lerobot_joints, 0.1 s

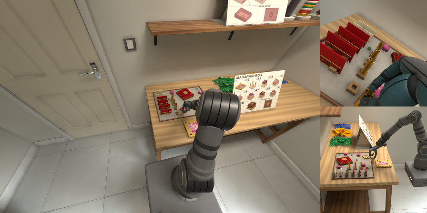R joints 13 15 -22 123 72 36 -82, 448 -131 95, 2 25 -97, 100 -7 1, 2, tips 13 28 104, 13 50 105, 5 37 60. Torso joints 510. Base. Camera 16 141 680, 65 -15 -75, -23 -97 0
{"j1.pos": 12.9, "j2.pos": 14.9, "j3.pos": -22.0, "j4.pos": 123.1, "j5.pos": 71.8, "j6.pos": 35.5, "j7.pos": -82.4, "grip.pos": 3, "thumb_x.pos": 12.7, "thumb_y.pos": 28.4, "thumb_z.pos": 104.1, "index_x.pos": 13.2, "index_y.pos": 50.0, "index_z.pos": 104.9, "middle_x.pos": 5.1, "middle_y.pos": 36.6, "middle_z.pos": 60.1, "t1.pos": 510.1, "forward.pos": 0.0, "left.pos": 0.0, "turn_left.pos": 0.0}

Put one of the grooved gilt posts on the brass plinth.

{"j1.pos": 15.8, "j2.pos": 10.4, "j3.pos": -24.4, "j4.pos": 129.0, "j5.pos": 70.3, "j6.pos": 36.9, "j7.pos": -85.7, "grip.pos": 0, "thumb_x.pos": 13.0, "thumb_y.pos": 35.9, "thumb_z.pos": 102.1, "index_x.pos": 14.1, "index_y.pos": 43.3, "index_z.pos": 102.9, "middle_x.pos": 5.1, "middle_y.pos": 36.5, "middle_z.pos": 58.4, "t1.pos": 510.1, "forward.pos": 0.0, "left.pos": -0.1, "turn_left.pos": 0.0}
